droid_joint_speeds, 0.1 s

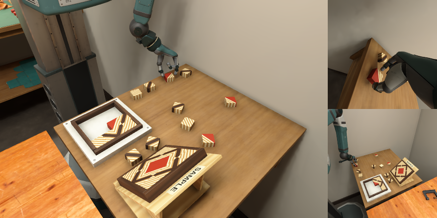R joints -41 69 127 -56 -25, 351 255 33, 23 -13 -96, 49 87 0, 28, tips 15 18 124, 15 76 126, 6 44 74. Torso joints 899. Base. Camera 913 -381 575, -51 54 -67, 73 68 0

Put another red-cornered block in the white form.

[0.00, 0.07, -0.07, 0.01, 0.00, 0.71, 0.000, 0.000, 0.000, 0.000, 0.000, 0.000, 0.000, 0.000, 0.000, 0.000, 0.000, 0.000, 0.00]
